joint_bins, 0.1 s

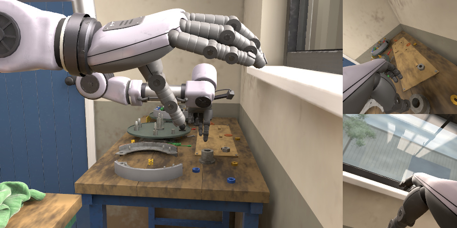R joints -37 8 140 6 -20 19, 381 -256 310, 70 26 -67, 71 -17 68, 96, tips 15 -12 123, 26 105 124, 5 106 125, -16 106 122, -40 102 103. L joints -2 4 92 -33 -93 95, 372 405 80, 0 0 -100, 10 -100 0, 54, tips 15 -12 124, 24 -81 125, 5 -81 125, -11 -40 66, -27 -38 59. Torso joints 618. Base. Camera 374 -624 346, -11 98 -19, 99 11 0

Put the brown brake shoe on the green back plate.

127 128 128 128 128 127 255 128 128 128 128 128 128 128 128 128 128 128 128 128 128 128 127 128 128 128 128 128 144 128 128 128 128 128 128 128 128 128 128 128 128 128 128 128 128 127 128 128
